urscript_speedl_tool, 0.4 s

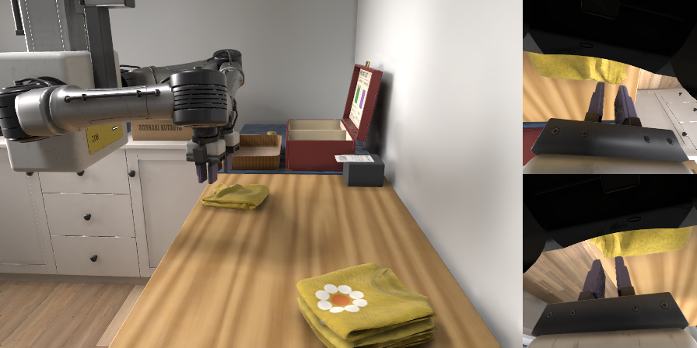R -151 347 1056, 1 100 0, 95 -1 -31, 19. L -119 347 1157, 1 100 0, -95 1 31, 19. Base. Camera 427, 0 31 95, 100 1 0

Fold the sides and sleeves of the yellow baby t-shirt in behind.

speedl(in_tool([0.000, 0.008, -0.008, 0.01, 0.00, 0.00]), a=5) # right
rq_move(202) # right
speedl(in_tool([-0.001, -0.009, -0.009, -0.01, 0.00, 0.00]), a=5) # left
rq_move(202) # left
set_base([0.000, 0.000, 0.000])
